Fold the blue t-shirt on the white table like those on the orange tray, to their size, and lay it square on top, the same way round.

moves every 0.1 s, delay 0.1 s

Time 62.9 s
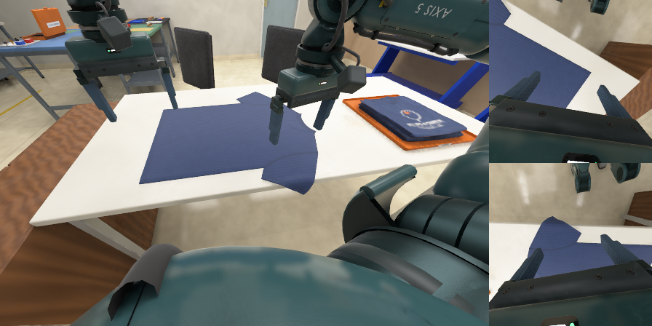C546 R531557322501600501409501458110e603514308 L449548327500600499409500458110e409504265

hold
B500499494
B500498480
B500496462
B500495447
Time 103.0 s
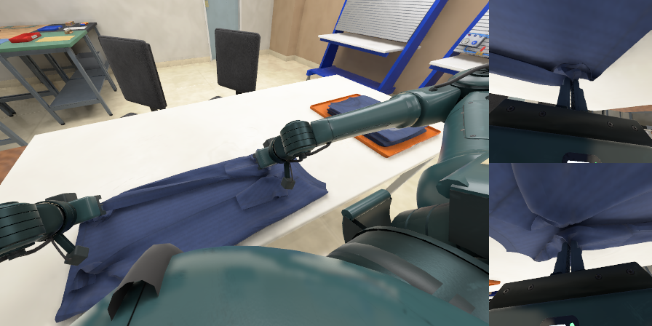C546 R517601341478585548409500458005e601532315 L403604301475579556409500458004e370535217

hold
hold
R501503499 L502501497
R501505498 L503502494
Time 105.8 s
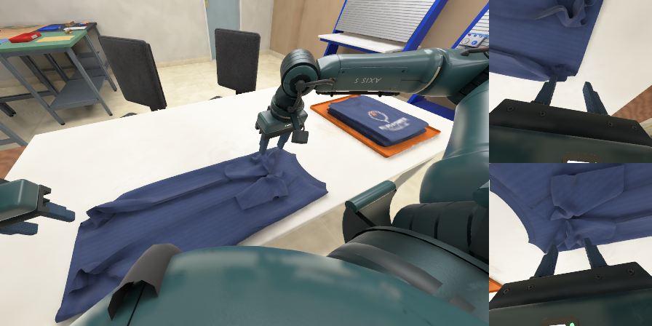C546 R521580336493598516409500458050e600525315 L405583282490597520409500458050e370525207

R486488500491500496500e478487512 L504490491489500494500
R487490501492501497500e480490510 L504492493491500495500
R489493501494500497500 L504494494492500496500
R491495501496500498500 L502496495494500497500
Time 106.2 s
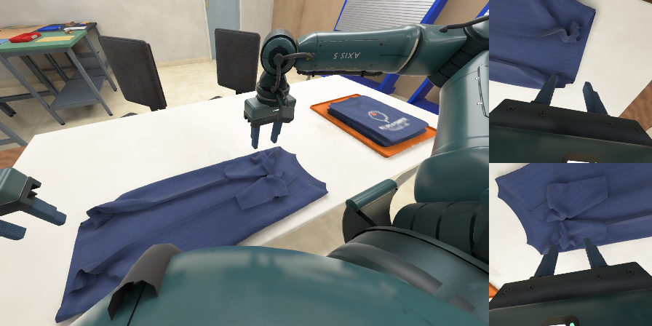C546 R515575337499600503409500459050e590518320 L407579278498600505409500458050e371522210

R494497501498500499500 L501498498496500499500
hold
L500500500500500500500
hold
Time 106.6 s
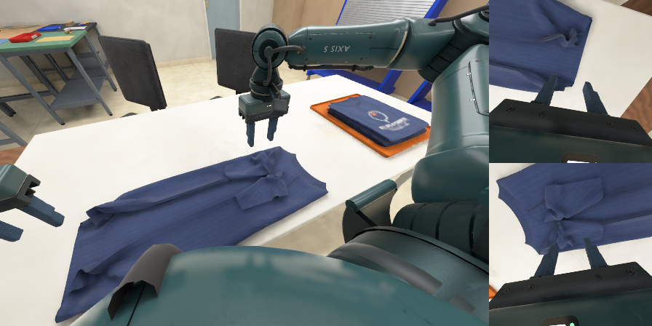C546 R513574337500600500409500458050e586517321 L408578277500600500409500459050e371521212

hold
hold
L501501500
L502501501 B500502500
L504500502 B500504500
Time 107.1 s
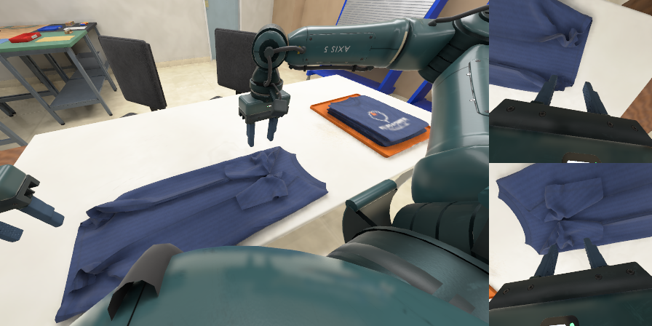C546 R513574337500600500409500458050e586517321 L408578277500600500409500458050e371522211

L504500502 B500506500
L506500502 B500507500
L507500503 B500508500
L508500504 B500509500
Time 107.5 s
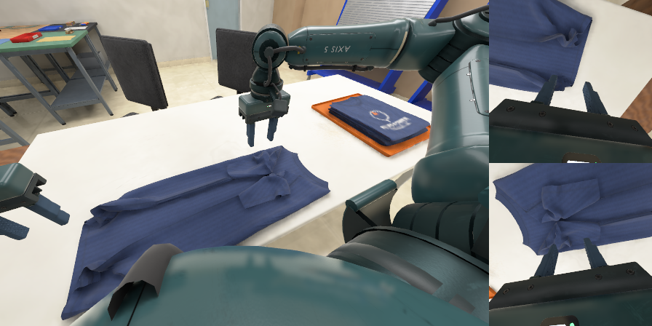C546 R513574337500600500409500458050e587517322 L410578278500600500409500458050e372521213

L509500505 B500510500
L511500506 B500511500
L512500506 B500512500
L512500506e504492511 B500514500
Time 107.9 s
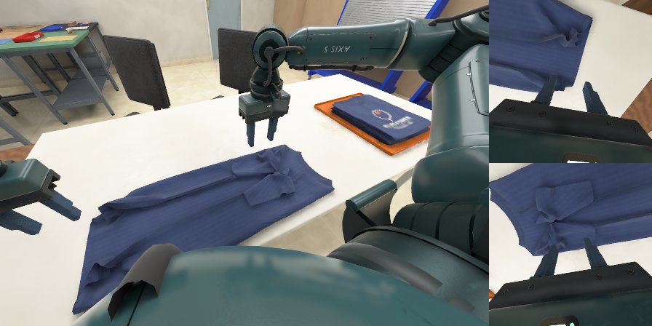C546 R513574337500600500409500458050e587517322 L414578280500600500409500458050e373520218

L513500506 B500515500
L513500506 B500515500
L514500507 B500516500
L515500507 B500516500
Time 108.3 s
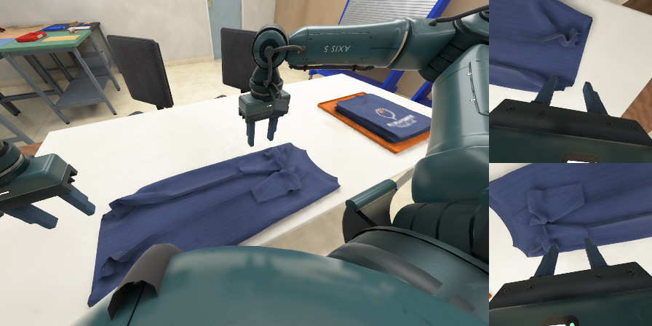C546 R513574337500600500409500458050e587517322 L420578283500600500409500458050e375517223

L515500507 B500516500
L515500507 B500517500
L515500507 B500517500
L514500507 B500517500
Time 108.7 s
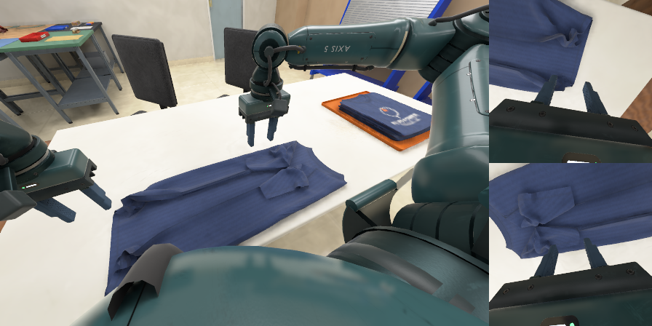C546 R513574337500600500409500458050e587517322 L426578286500600500409500458050e377515230

L515500508 B500517500
L515500507 B500516500
L514500506 B500515500
L514500506e508494513 B500515500
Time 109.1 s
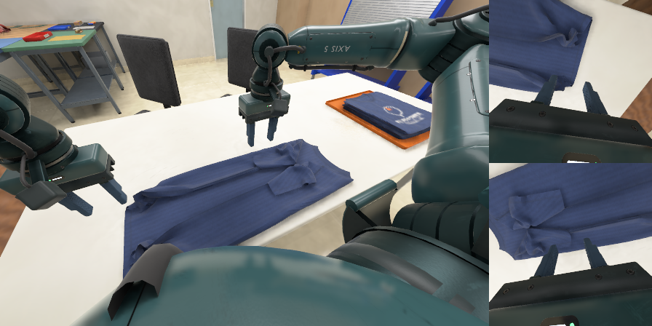C546 R513574337500600500409500458050e587517322 L433578289500600500409500458050e380513236

L513500506 B500515500
L512500506 B500514500
L511500505 B500513500
L511500505 B500511500
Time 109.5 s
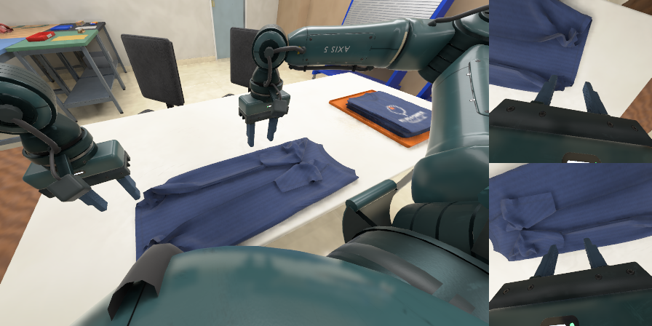C546 R513574337500600500409500458050e587517322 L438578292500600500409500458050e383512242

L510500505 B500510500
L508500504 B500509500
L507500503 B500508500
L506500503 B500507500
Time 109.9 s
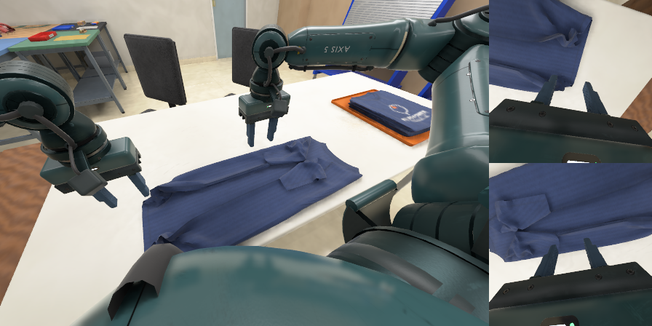C546 R513574337500600500409500458050e587517322 L442578293500600500409500458050e385511245

L505500503 B500506500
L503500502 B500504500
hold
hold
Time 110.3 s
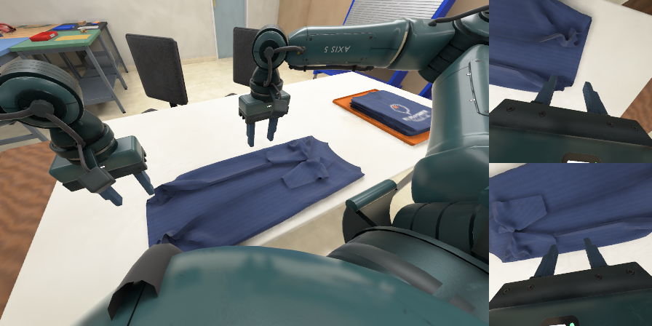C546 R513574337500600500409500458050e587517321 L444578294500600500409500458050e386511247

hold
hold
R500500500500501500500 L500500499500499500500
R498500502499508500500 L503500496500492500500
R497500504499515500500 L505501492500485500500
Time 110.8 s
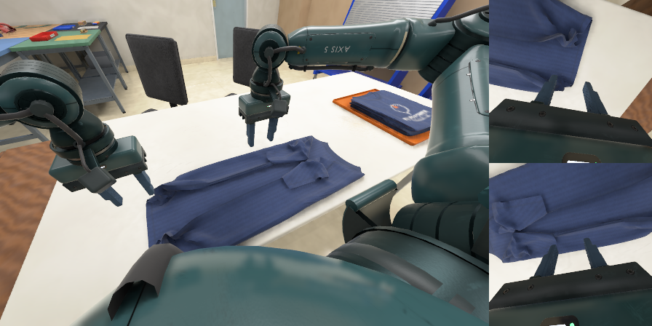C546 R513574337500600500408500460050e586517321 L444578294500600500410500457050e386511247

R495501505499518499500 L506501490500482500500
R494501504499519499500 L506501490500482500500
R494501503499518499500 L506502491500482500500
R493501503499518500500 L506502491500482499500
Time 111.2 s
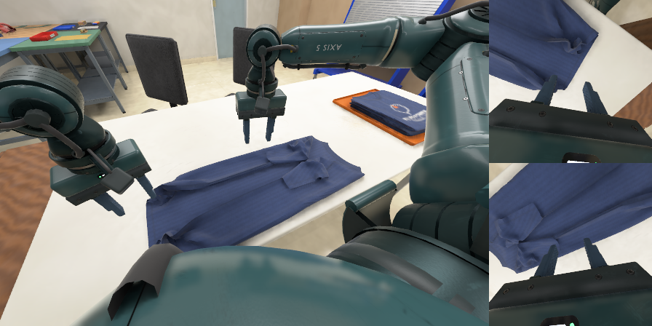C546 R511574339501600499401501486050e584516323 L446578290500600500424500435050e387509247

R492501503499518500500 L506501491500482499500e503492498
R491501502499518499500 L506501492500482500500
R491501501499518499500 L506502492500481500500
R490502501499518499500e489494502 L505502492500481500500
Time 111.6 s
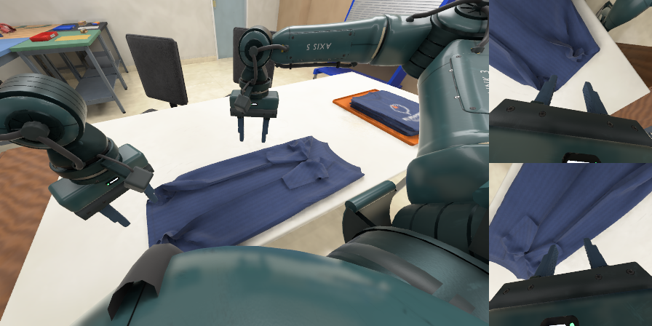C546 R507575340501600497401502513050e580515324 L449579286500600500445500416050e388507246

R489502500500519499500 L504502492500482500500
R489501500500518499500 L505502492500482499500
R489501500499518499500 L505502493500482499500
R489502499499518499500 L504502494500482500500
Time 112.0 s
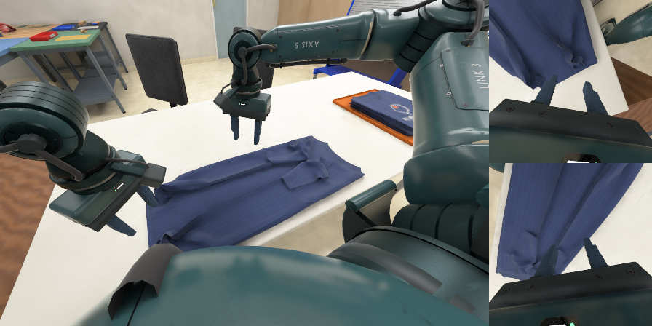C546 R503576340502600496408503540050e575513325 L451580283500600500471500404050e389505246

R489502498499518498500 L503502494500482500500
R488502498500518498503 L503502494500482500500e504492498
R488502498500518499500 L503502495500482500500
R488502497499518499500e488495501 L503502495500482500500
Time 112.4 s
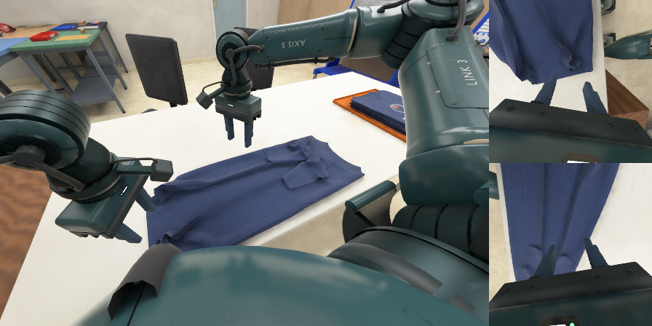C546 R498576339503600495423506563053e569512326 L452581280500600500497500400050e390502245

R487502496499517498500e485493501 L502502495500483499500
R484502495500518498500 L501502496500483499500
R482502493500518499500 L502502496500482500500
R479503492499518499500 L502503496500482500503
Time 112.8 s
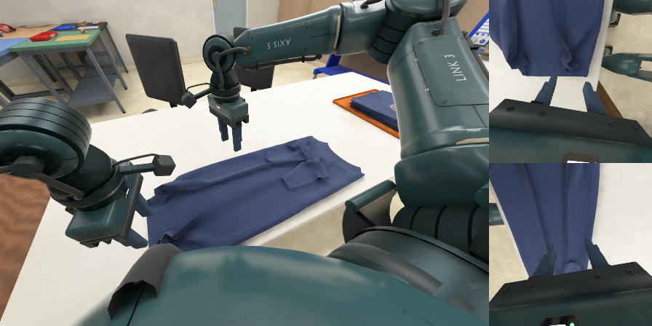C546 R492577337504600493443508582053e563510327 L453582278500600500524500403050e391501245

R476503491499518498500 L502503496500482500500
R474503490500518498500 L501503496500482500500
R473503489500517498500 L501503496500482500500
R472503489499518498500 L501503497501482500500e505493498
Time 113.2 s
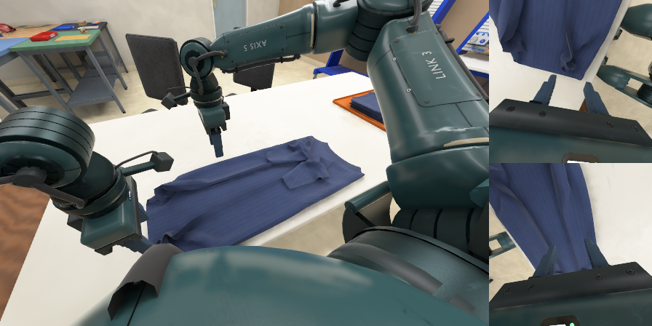C546 R481579333504600491467510594053e553509328 L454583276500600500550500413053e392499245

R472504489499518498500e470496496 L501503497500482500500
R472504488500517498500 L502503497500482500500
R471503488500517498500 L502503497500483499500
R471504487500518498500 L501504497500483499500
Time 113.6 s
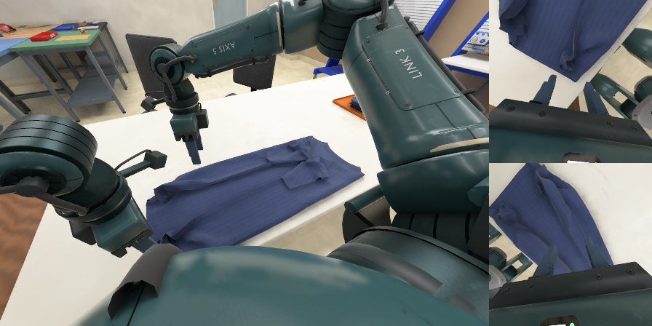C546 R469580329505599489493511599053e540507326 L454585275500600500571500430053e394496245

R472505488500518498500 L500504497500482500500
R473505489500517498500 L501504498500483500500
R475505489499517497500 L501504498500483500500
R478505490499517497500 L500504498500483500500
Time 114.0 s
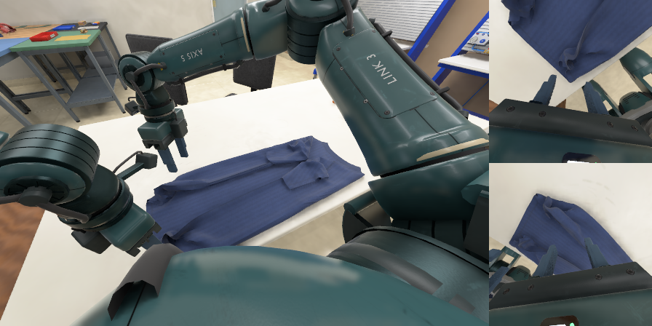C546 R457582323506599488520511597053e527508323 L455586274500600500587500451053e395495245

R481505491500517498500 L500504498501483500500
R483505492501516498500 L501505499500484500500e506494501
R485506493500516497500 L501505499500484500500
R487506494500516497500 L501505499500484500500
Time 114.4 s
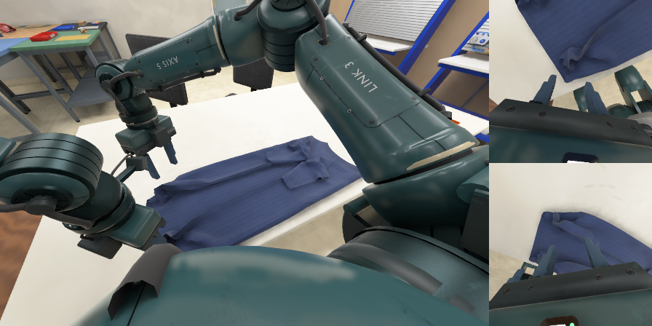C546 R448584320507599486544510589053e518510320 L455588273500600500597500474053e397493246

R488507493500515498500 L500506499500484499500
R488508492500515498500 L500507499500484500500
R489509493500516497500 L501507499500484500500
R490509493500516497503 L501507499500485500503
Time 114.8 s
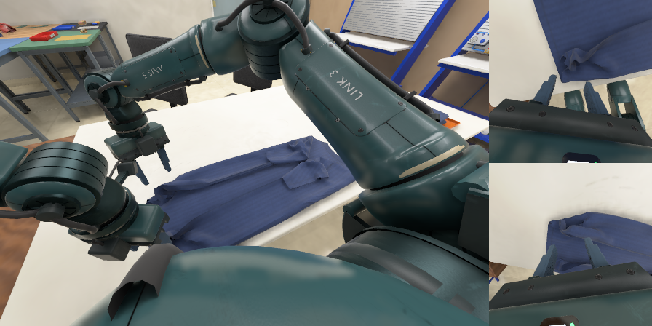C546 R443588317507598484564507576053e512512318 L455591273500600500600500499053e400492247

R492509492500515497500e489502493 L500508500501485500500
R493510492500514497500e489502493 L500508500501485500500
R493511492500514497500 L500508500500485499500
R494512492500515497500 L500509499500485499500
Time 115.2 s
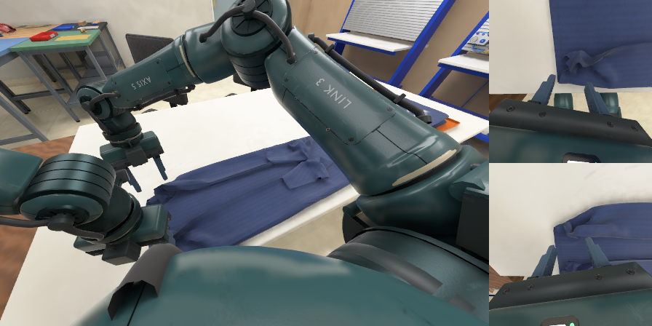C546 R440592313508598482580504560056e506514315 L455594272500600500598500521056e402491249

R495512493500515497500e495509499 L500509499500485500500
R497511494500513497500e497510502 L501508500500487500500e510497506
R499506496500508498500e499507502 L500505501500492500500
R499502498 L500502500
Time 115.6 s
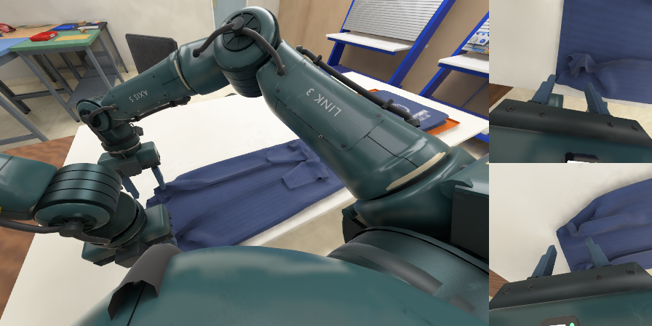C546 R438597310509598481591500542056e503517314 L455598272500600500591500541056e405491251

hold
R500500500
hold
R500502501 L500502500
R500505501 L500505499500500500497
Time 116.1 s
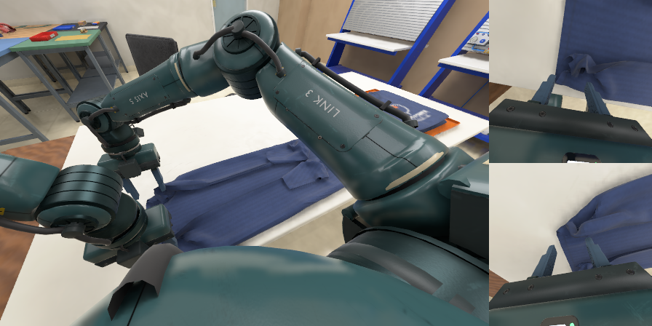C546 R438597310509598481591500541056e503518314 L455598272500600500591500542056e406490252

R501508500 L501508498500500500497
R502510500 L502509498
R502511501 L502510498
R501512501 L501512497
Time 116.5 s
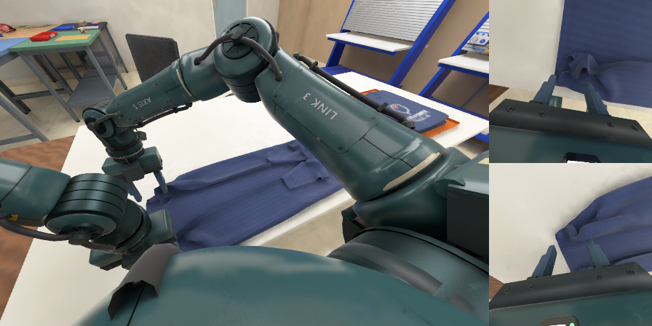C546 R438601311509598481591500542056e503520315 L456602271500600500591500542053e407491254

R501512501e502510504 L501512497
R501512500e501509504 L501511497500500500497e499510508
R502511500 L501511498e495513508
R501511501 L501510498e495513508
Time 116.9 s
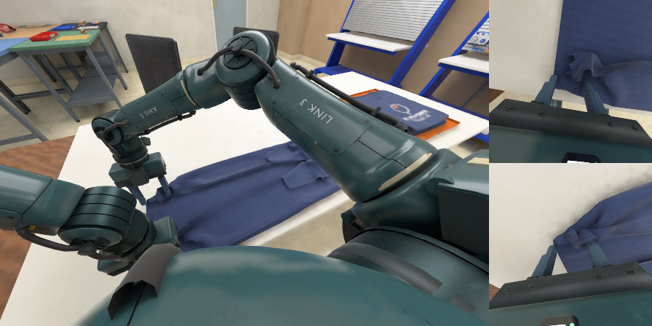C546 R439606311509598481591500542056e503523316 L456606270500600500591500542050e408494258

R501509501 L501508498e495511506
R501506501 L501506499e495510504
R501506501 L500505499e496507502
hold
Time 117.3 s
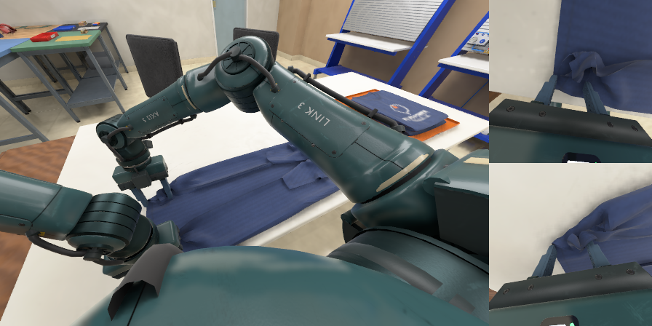C546 R439608311509598481591499541056e503525316 L457609270500600500591500541050e406499260

R500506500
R500506500500500501500
hold
hold
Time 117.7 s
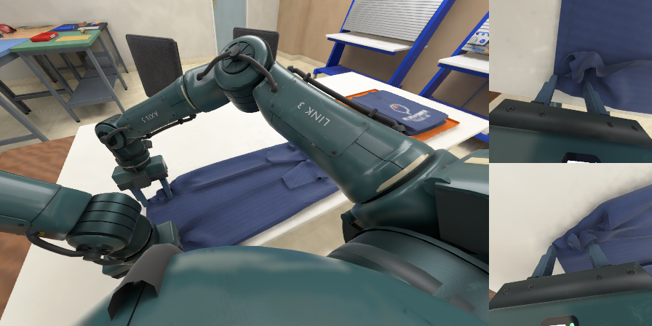C546 R439608311509598482591499541056e502525316 L457609270500600500591500541050e405499260

R502505501500500498490 L501504500500500500490
R504505502501500496490e497505499 L503504501500500500490
R505505502501500497490e500504501 L504504501500500499490
R503505501500499499490e503503502 L503504501499500499490
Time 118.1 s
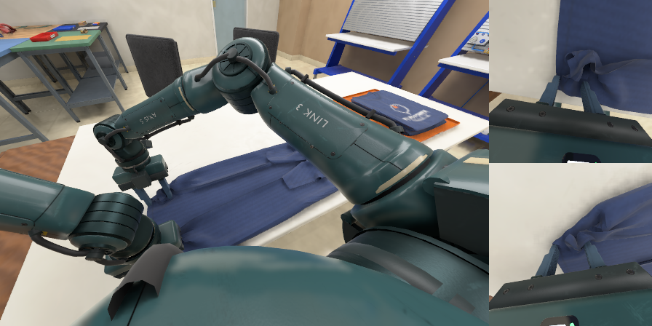C546 R440608312513598483591495541046e502525315 L457609270500600500591500541039e406499261

R504505502500499500490 L504504502500500500490
R504504501499500501490 L504504502500500500490
R504505501499500501490 L504504502
R503505501499500501490 L503504502499500500490
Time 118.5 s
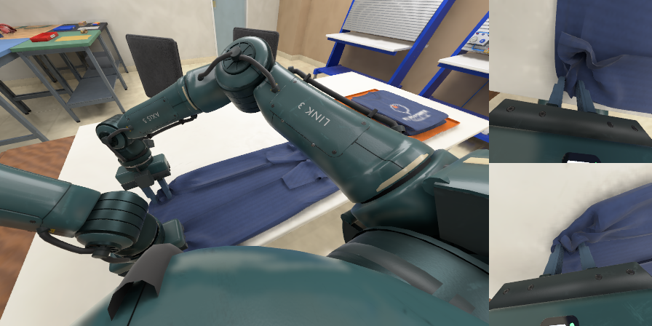C546 R442608313514598484591494541026e503525316 L459609271500600500591500541022e407499262

R504505501499500500490 L503504502
R504505501499500500490 L503504502500500500493
R503505501500499500492 L503504502500500499493
R503505501500499501494 L503504502500500500495
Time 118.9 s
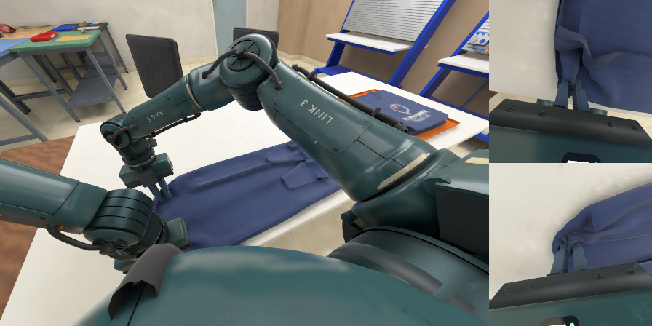C546 R443608313514598484591494541010e504524317 L460609271500600500591500541009e408500263

R502505501499500500495
L502503501
hold
hold
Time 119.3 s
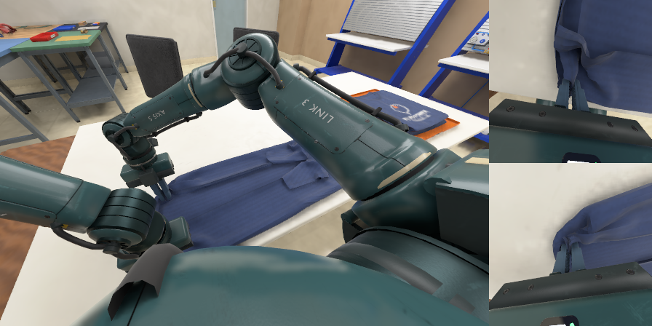C546 R444608314514598483591494541007e505524318 L461609272500600500591500541007e409500263

hold
R503502501 L502500501
R504499502500500501500 L503497502
R506496503 L505493503
R507492503499500501500 L507490503
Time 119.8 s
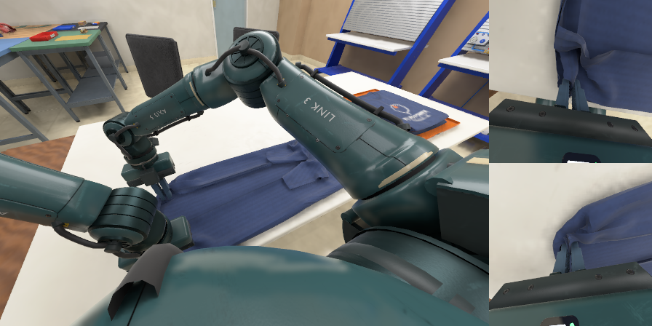C546 R445607314513598483591495541006e506523318 L462608272500600500591500541007e410500263

R508488503499500501500 L509488504
R509486505 L510487505
R511484505499500501500 L512484505
R513483506 L513483505
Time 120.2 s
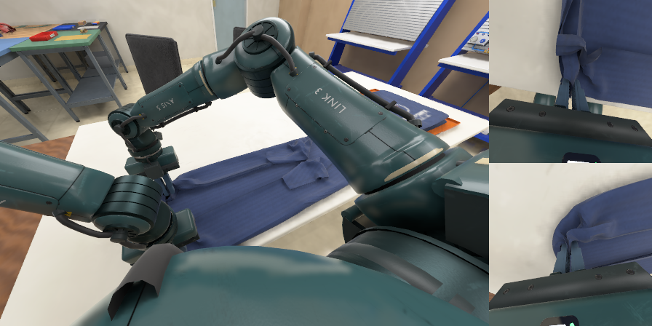C546 R448602315512598483591497541006e511520320 L466603273500600500591500541007e411497262

R514481507500500501500 L514482506
R515480508500500501500 L516480507
R517478509499500501500 L519478507
R519477510 L520477508
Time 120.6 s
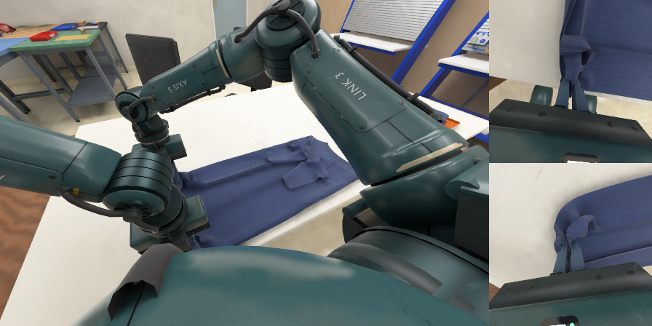C546 R454594318510598482591498541006e519514322 L472595276500600500591500541007e414495262

R521477510 L521476509499500499500
R521476511500500501500 L522476509
R521477511 L522478509
R521479510 L522479509
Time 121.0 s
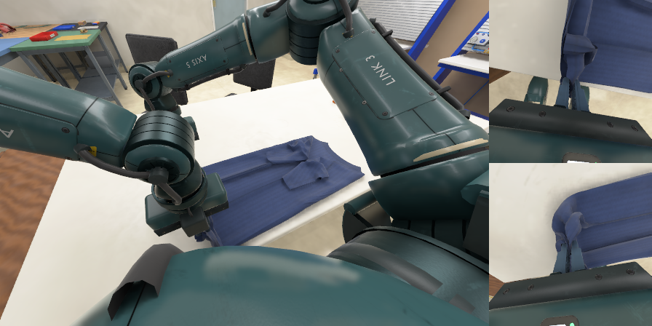C546 R463584322509598482591500541006e529508324 L481585280500600500591500541007e418492262

R520481510 L521481509
R519483510 L519483509
R519485509e517491498 L518484508
R517486508 L517486507
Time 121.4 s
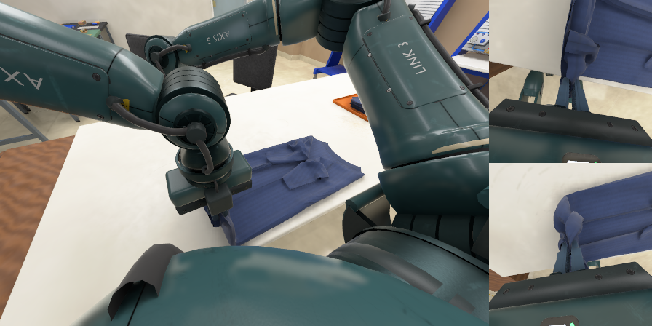C546 R472576327508598481591500541006e539504324 L490576284500600500591500541007e424491264

R516487507 L515488507
R514489507 L514490507
R512491506 L512491506
R509494504 L509493504
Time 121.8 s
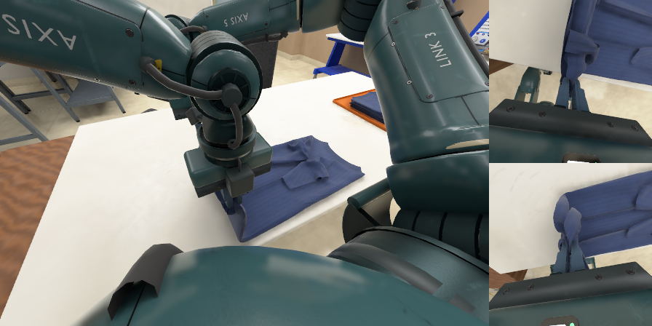C546 R479570330508598481591500541006e546501324 L497570287500600500591500541007e430490265

R505497502 L505496502
hold
L500500500
hold
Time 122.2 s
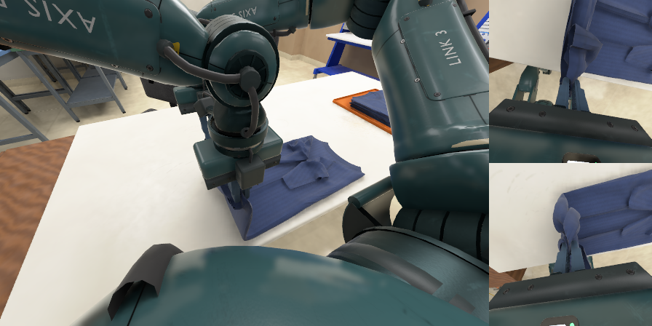C546 R481568331508598481591500541006e548501323 L499568288500600500591500541007e432490265

hold
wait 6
B500498500
B500495500
B500491500
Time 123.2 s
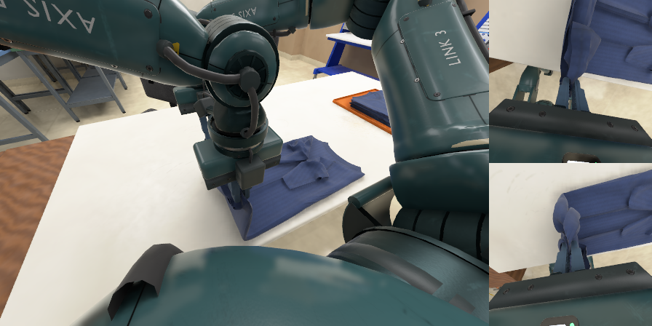C546 R481568331509598481591500541006e548501323 L499568288500600500591500541007e432490265

B500487500
B500483500
B500480500
B500477500
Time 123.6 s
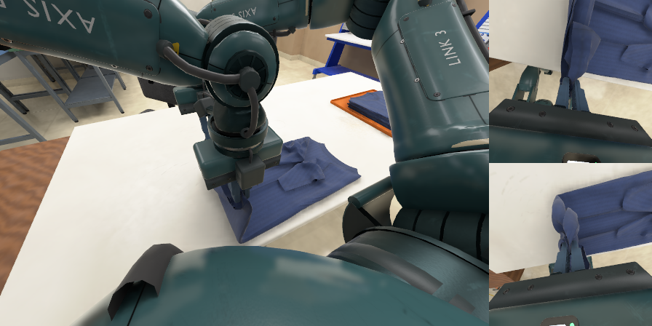C546 R481568331509598481591500541006e548501323 L499568288500600500591500541007e432490265

B500474499
B500471499
B499469500
B499467500
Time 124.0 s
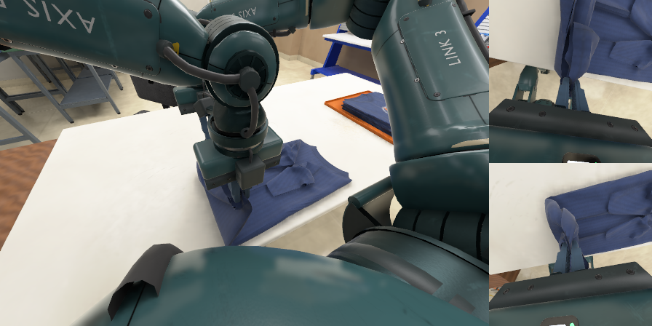C546 R481568331509598481591500541006e548501323 L499568288500600500591500541007e432490265

B500465500
B500463499
R500500501 B500462499
B500462500
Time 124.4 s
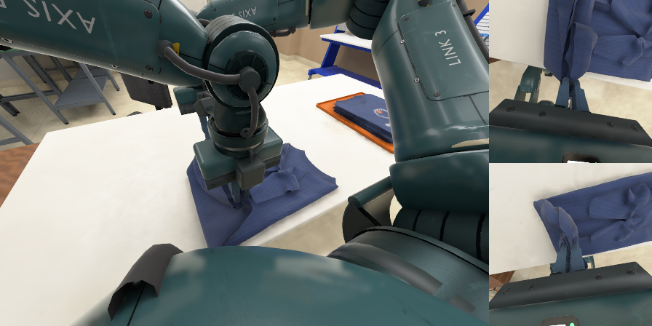C546 R481568331508598481591500541006e548501323 L499569288500600500591500541007e432490265

B500461500
B500461500
B500462499
B499462499
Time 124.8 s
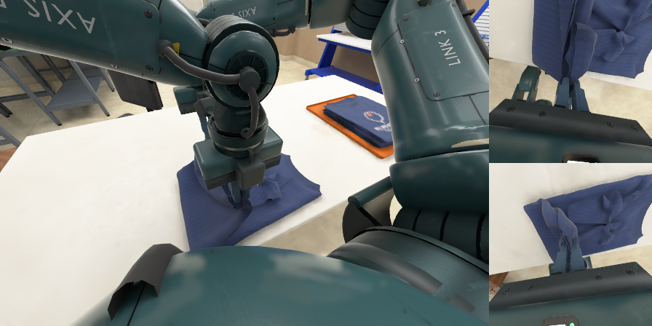C546 R481568331508598481591500541006e548501323 L499569288500600500591500541007e431490265

B499464500
B500465500
B500467500
B500469500
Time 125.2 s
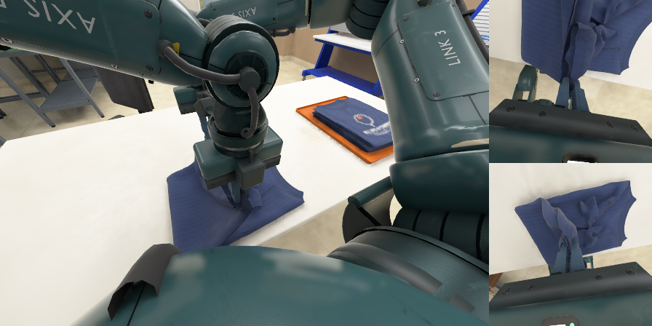C546 R481568331508598481591500541006e548501323 L499568288500600500591500541007e431490265

B500471500
B500474499
B500478499
B500481500
